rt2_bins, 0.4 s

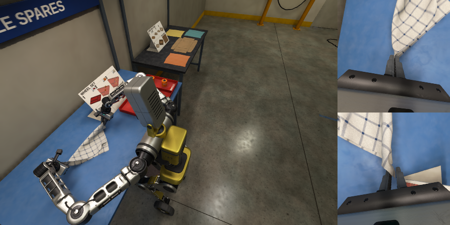R 534 -45 55, 28 28 -92, 96 1 29, 14. L 523 327 86, 33 -43 -84, -93 -1 -36, 2. Base. Camera -219 475 1005, 25 -63 -74, -93 -37 0

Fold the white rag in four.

0 110 135 155 116 141 106 176 128 128 128 128 128 128 247 128 128 128
